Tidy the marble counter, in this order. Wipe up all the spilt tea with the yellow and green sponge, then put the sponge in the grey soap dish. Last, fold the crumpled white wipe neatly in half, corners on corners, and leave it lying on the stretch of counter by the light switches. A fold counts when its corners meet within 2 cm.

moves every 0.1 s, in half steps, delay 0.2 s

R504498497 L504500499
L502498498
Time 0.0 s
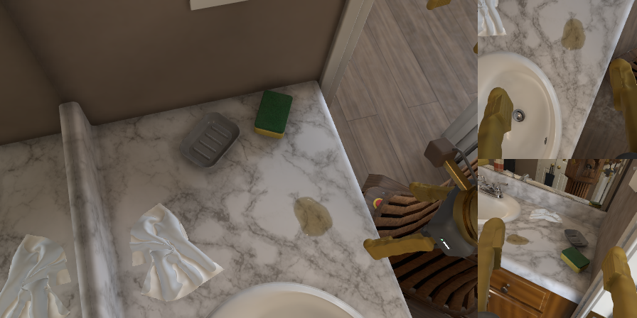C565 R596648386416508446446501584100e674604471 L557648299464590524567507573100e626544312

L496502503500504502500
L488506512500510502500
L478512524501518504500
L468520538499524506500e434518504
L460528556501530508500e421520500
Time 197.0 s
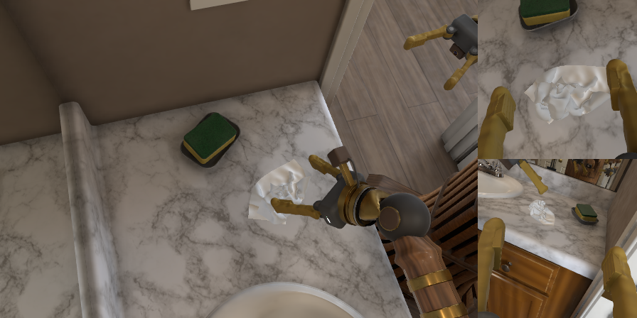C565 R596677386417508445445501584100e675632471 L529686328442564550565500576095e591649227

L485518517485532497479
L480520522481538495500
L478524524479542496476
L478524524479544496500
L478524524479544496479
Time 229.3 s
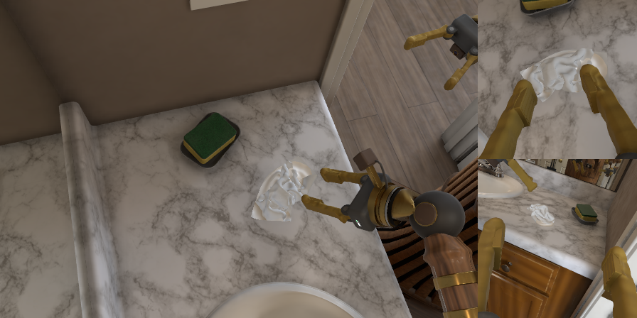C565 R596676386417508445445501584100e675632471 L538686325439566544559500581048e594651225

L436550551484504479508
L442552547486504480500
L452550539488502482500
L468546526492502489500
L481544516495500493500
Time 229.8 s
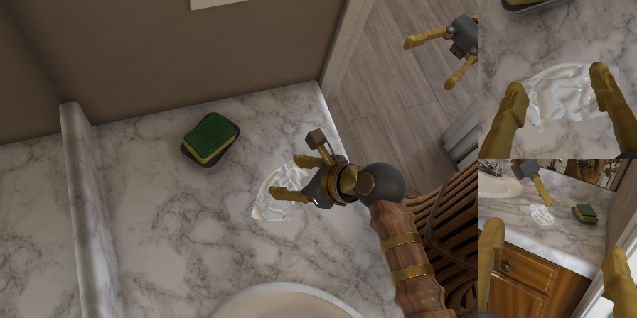C565 R596677386417508445445501584100e675632471 L526696335450578538560500580065e579646238

L491544506
L496542503
L500540500
L500538500
L500528500
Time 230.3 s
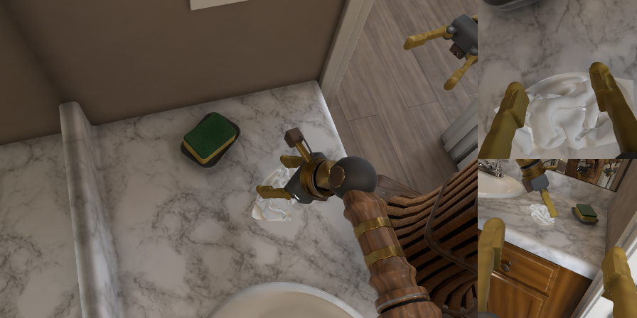C565 R596676386417508445445501584100e675632471 L522705338453581535560500580065e573645245

L502520500500502502503
L504510499
L506510499500502500506
L506510501
L509510502498502498507
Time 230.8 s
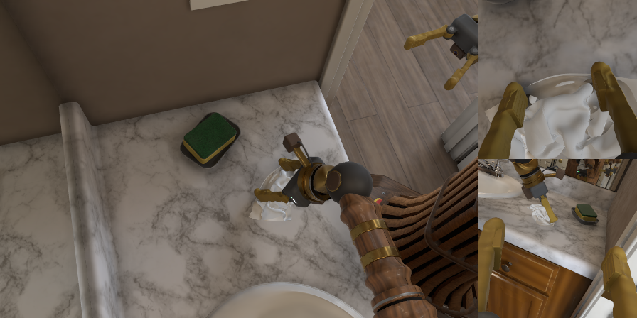C565 R596676386417508445445501584100e675632471 L522709338453580536561500579071e572647246

L511510504
L511508504498504498508
L513510506
L513508506500504498506
L513508506500504500500
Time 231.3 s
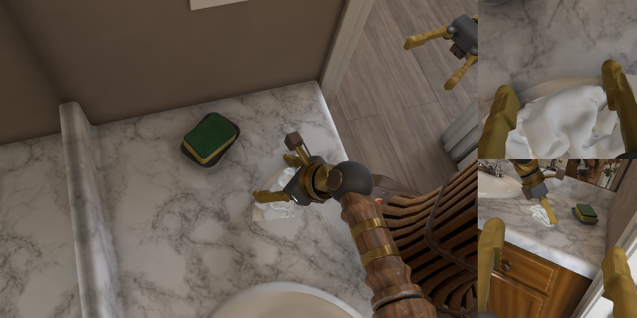C565 R596676386417508445445501584100e675633471 L523709339454581536562500578087e572647247

L511508504500504500503
L511508502
L508508501498502498500
L508504499
L506498499
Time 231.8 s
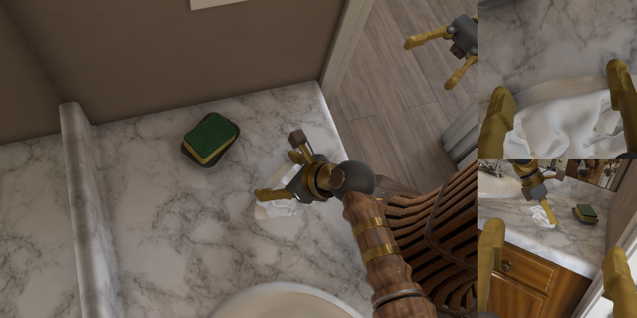C565 R596676386417508445445501584100e675632471 L524709341454580538564500577095e572647247

L506488497
L504476497
L504464497
L507456495502500502500
L519450482505498505500
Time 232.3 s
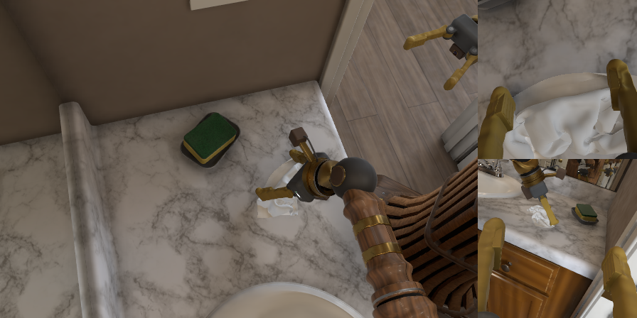C565 R596677386417508445445501584100e675632471 L524708341455581537564500577095e572646247

L531442470508496511500
L546434453511494516500
L556430441514492520500
L561430434516492521500
L561434434516492521500
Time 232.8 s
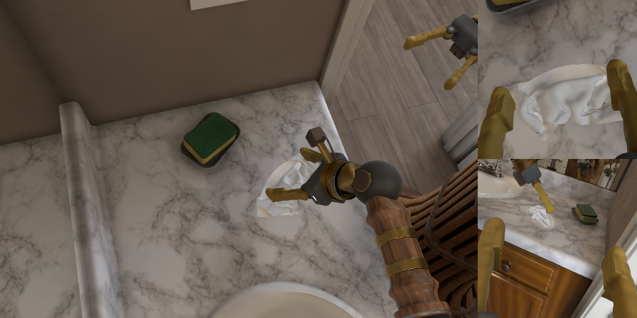C565 R596676386417508445445501584100e675632471 L529696336449576540562501578095e577645240

L549446448513494518500
L536460463510494512500
L520478478
hold
L505496495500500500500
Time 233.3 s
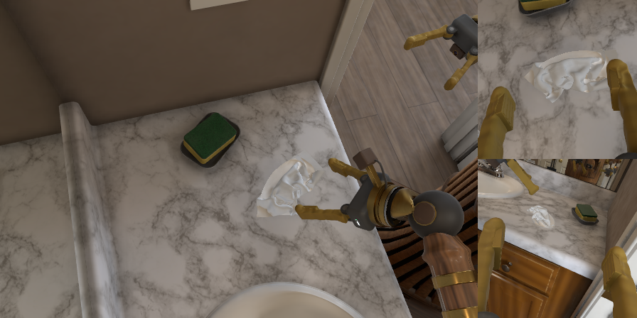C565 R596676386417508445445501584100e675633471 L539685325438565544558500581095e593651226

hold
hold
hold
L499504506500504498494
L493510516497506494478
L480524536494514489500
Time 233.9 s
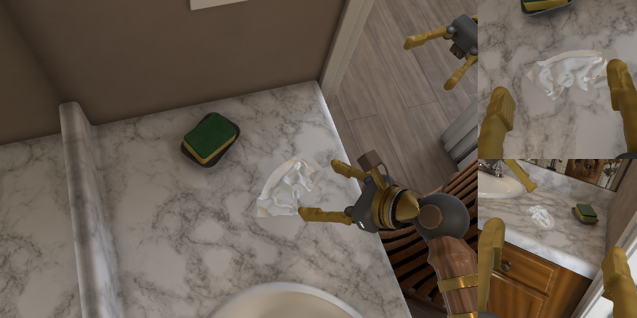C565 R596676386417508445445501584100e675632471 L540685324438564544558500581095e595651225

L471534554489520486478
L464544570488524482500
L461548576486526480476e398472596
L461550574488526478500
L466550569488524480490
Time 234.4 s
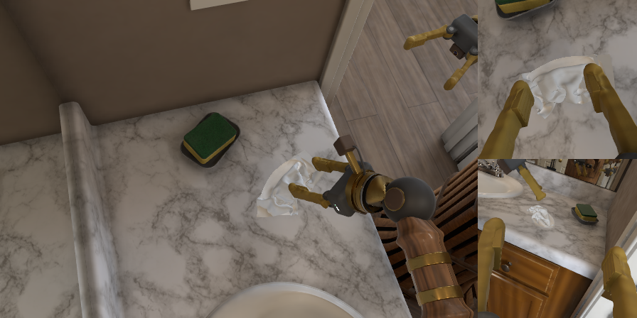C565 R596677386417508445445501584100e675632471 L534691334449572547567499574051e586648231

L473548554491520485500
L484544535494514491500
L493544518
L497542507
L500540502
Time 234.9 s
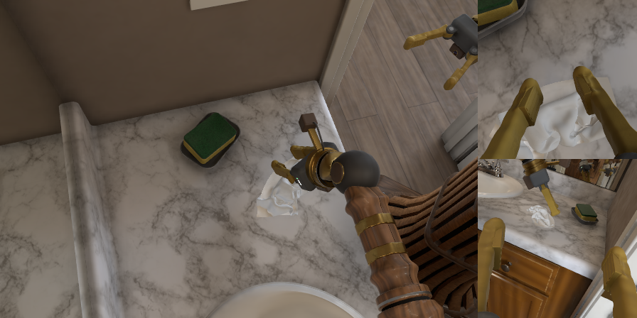C565 R596677386417508445445501584100e675632471 L528701346465581547577496564034e573645246

L502536500
L502528500
L502520500500500500503
L504512499500500500503
L506508499500502500505
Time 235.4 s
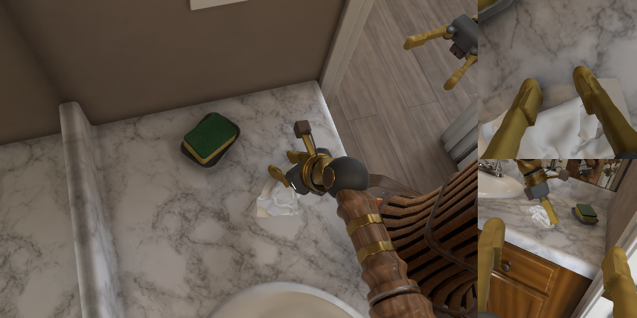C565 R596676386417508445445501584100e675632471 L527709347465581547577496563034e571646248

L506508501
L509508502500502498510
L509508502498502498500
L510508500498504498506
L513508502
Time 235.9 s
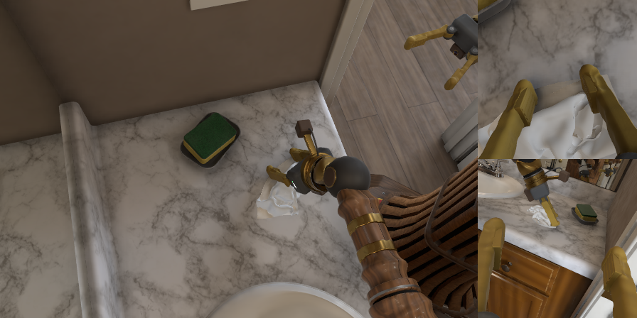C565 R596676386417507445445501584100e675633471 L528709347465581548578497563047e571647248

L513508502500504500505
L513508502500504498500
L513508502500504498500
hold
L511508502
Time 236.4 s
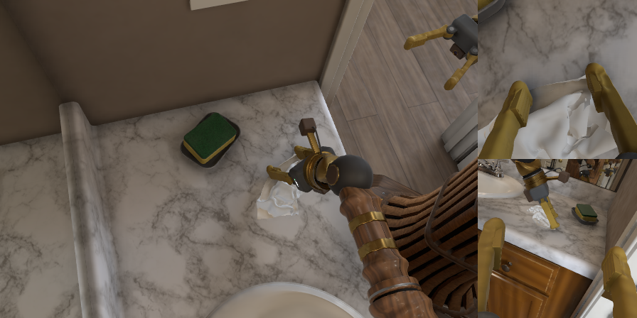C565 R596676386417508445445501584100e675633471 L529709348465581548580498560058e571646249

hold
hold
hold
hold
hold
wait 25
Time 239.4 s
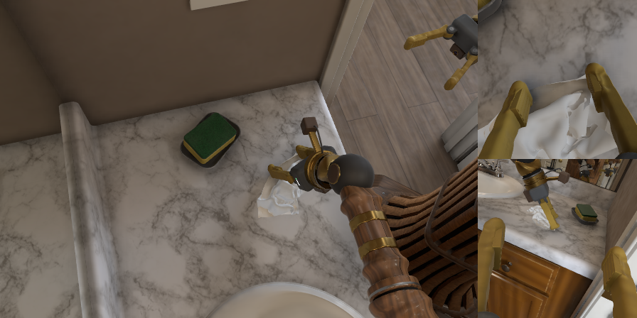C565 R596676386417508445445501584100e675632471 L530709349466581548580499560058e570646249

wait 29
L506508497503502495500
L506506497504502491494
L503504495508500486500
L501504496511500482490
L499504494513500481500
L497504492511500484494
L497504492508500488500
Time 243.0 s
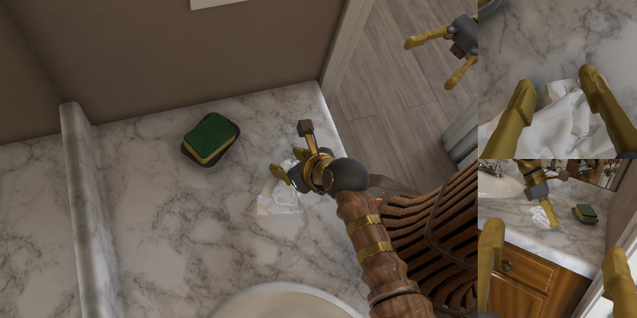C565 R596676386417508445445501584100e675632471 L529708348471581551580492559045e571646248

L497506492
hold
L499508492
L501508494498500500500
L501510496495500505500
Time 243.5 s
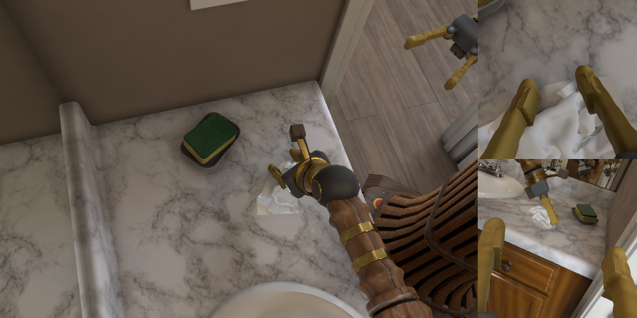C565 R596676386417508445445501584100e675632471 L528708347475580555580485558038e572647246

L503512495490500510500
L506514497485500517500
L506514497485500517500
L506512497488500512503
L506510497493500507500
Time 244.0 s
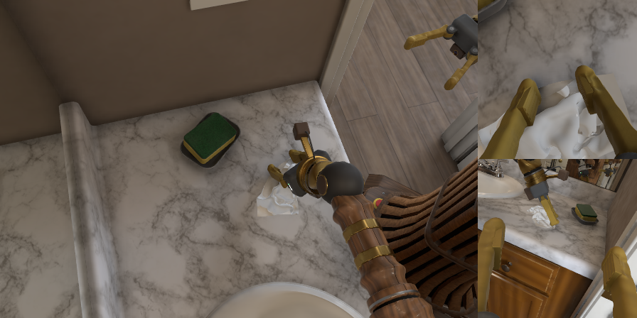C565 R596676386417508445445501584100e675632471 L528709347469580551581494559039e572646247

L506510497496500503504
L506510499
L510510500498502498506
L513510502
L513510502498502498507
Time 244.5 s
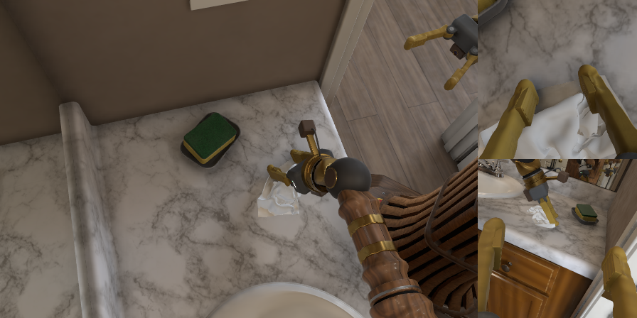C565 R596676386417508445445501584100e675632471 L528709347465580548581500559047e571646248

L513510502
L513510504498502498506
L513510504
L513510504498502498503
hold
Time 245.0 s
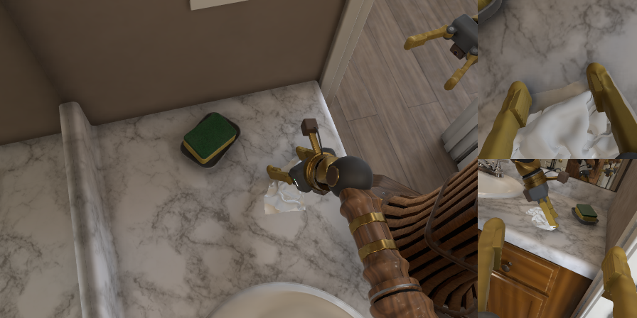C565 R596676386417508445445501584100e675632471 L530709348466581548582500558060e571646248

hold
L508510499
hold
hold
hold
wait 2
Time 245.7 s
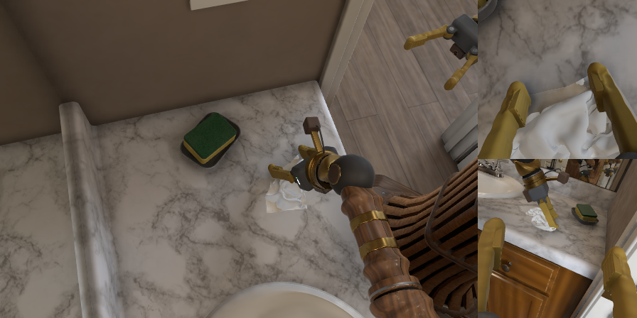C565 R596676386417508445445501584100e675632471 L531709349466581549582500557062e571646249

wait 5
L506504497
L506498497
L506486497
L506472497500500500497
L507458495502500502500
L514448489505498505487
L532440476510494508500
L550434460517488515485
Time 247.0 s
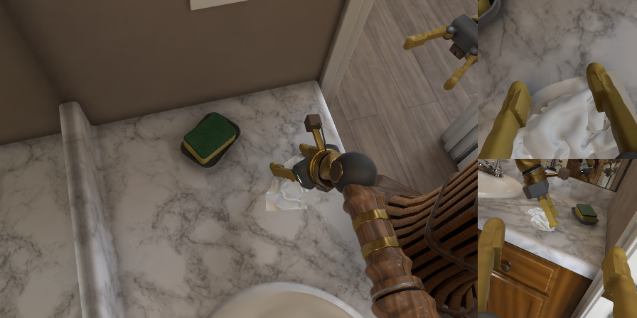C565 R596676386417508445445501584100e675632471 L531706348467581548582500557059e571645248

L565430447522484518500
L571428442524482520491
L562440450521484516500
L548456463517488513500
L529476478
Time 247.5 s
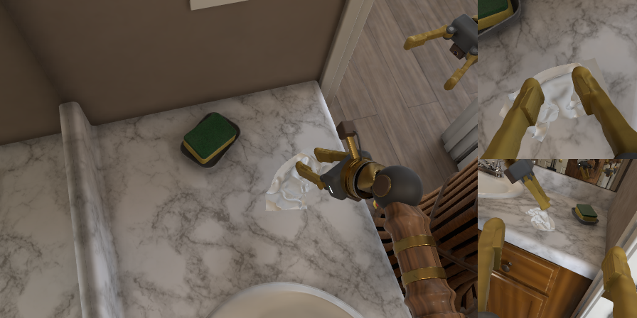C565 R596676386417508445445501584100e675632471 L540693341455571554577501563030e582647235

L514488489
hold
hold
hold
L499490494500498500510
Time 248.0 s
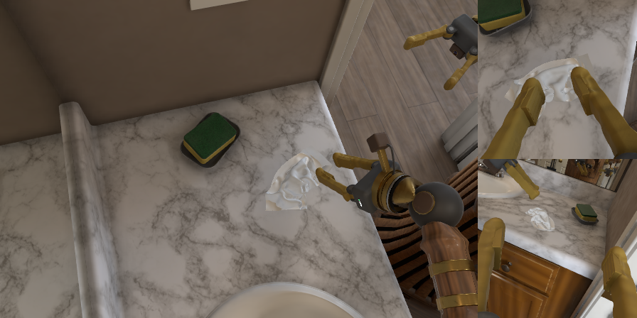C565 R596677386417508445445501584100e675632471 L546687336448564556574500567030e589649228

L495478487500496502535
L490456477502492502500
L486438468502488502540
L481426461503486504526
L478424459503486504524
L484436466503488504500
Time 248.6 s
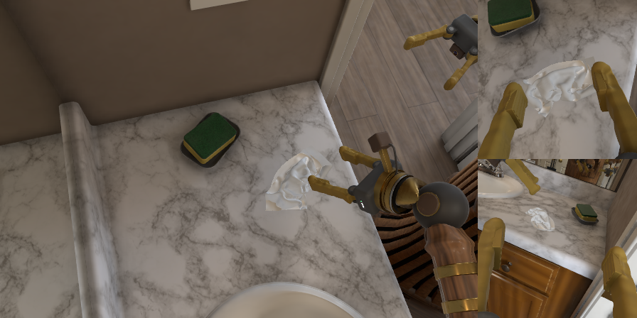C565 R596676386417508445445501584100e675632471 L544682333446564555571500570076e591649227

L489452474502490502500
L495472485
hold
L501494496
hold
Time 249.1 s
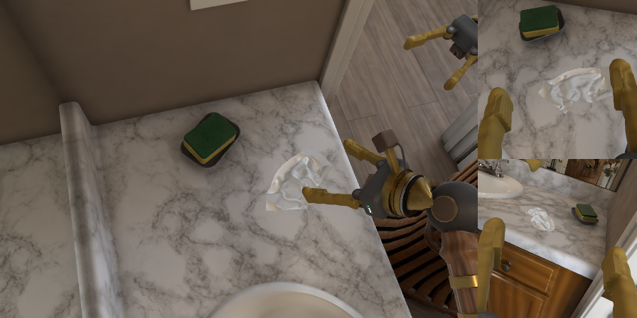C565 R596676386417508445445501584100e675632471 L540670327440562551565500576100e594650225

hold
hold
hold
hold
hold
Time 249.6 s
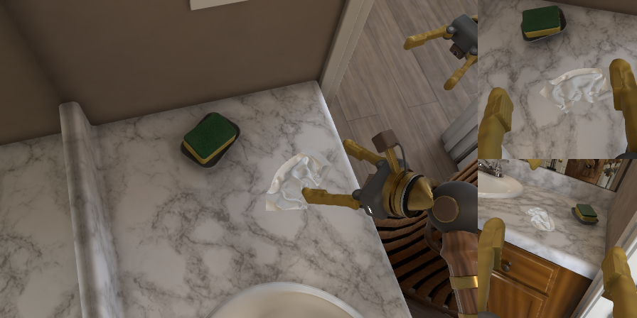C565 R596677386417508445445501584100e675632471 L540670327440562551565500576100e594650225

hold
hold
hold
hold
hold
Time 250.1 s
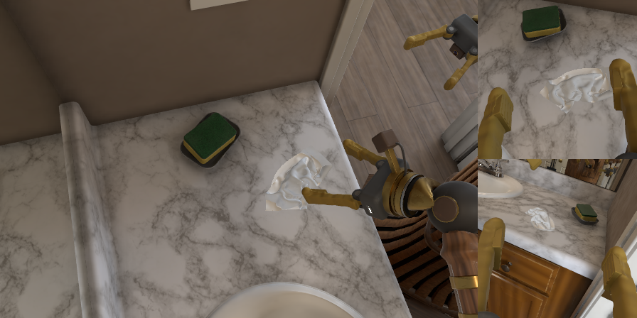C565 R596676386417508445445501584100e675632471 L540670327440562551565500576100e594650225

done
